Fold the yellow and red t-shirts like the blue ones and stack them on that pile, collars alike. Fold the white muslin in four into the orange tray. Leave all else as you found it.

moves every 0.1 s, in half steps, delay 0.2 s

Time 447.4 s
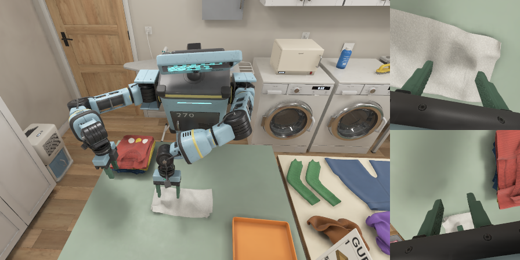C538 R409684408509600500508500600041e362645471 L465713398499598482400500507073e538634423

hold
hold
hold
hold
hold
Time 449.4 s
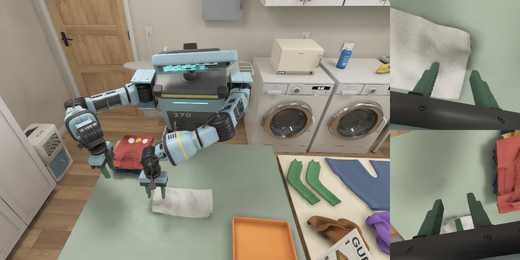C538 R406684409509600500508500600041e358645471 L453715399501599486400502507051e524639427

L500512500
L502512501
L501508498
hold
hold
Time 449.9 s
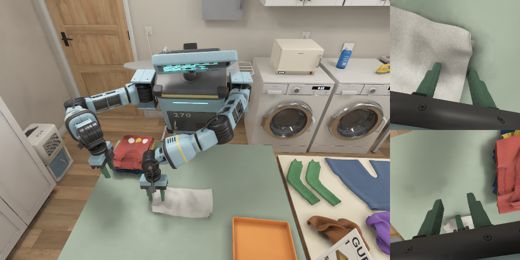C538 R406684409509600500508500600041e358645471 L452720399501599486400502507046e523643427

L504504498498500499494
L506504499498500499489
L508504499500500497500
L508504499501500498490
L508504499500500497490
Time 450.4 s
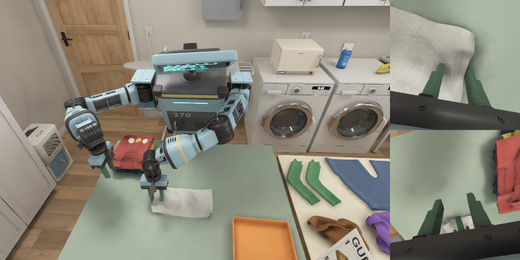C538 R406684409509600500508500600041e358645471 L452720399501599486400502507035e523643427

L507504501500500497497e502492501
L508504499
L508504499
hold
hold
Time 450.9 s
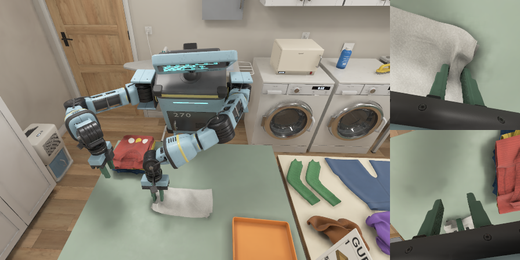C538 R406684409509600500508500600041e358645471 L454720399503599486400504507023e524641427

hold
hold
L504504498501500498495
L506504499500500497490
L506504499
L504504501500500497497
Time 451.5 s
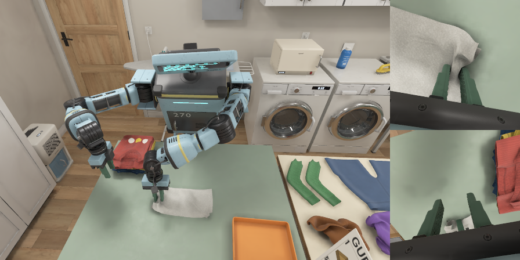C538 R406684409509600500508500600041e358645471 L455720399503599486400504507013e524641426

L506504499
L506504499500502500497
L507504501
L507504501500500497500
L506504499
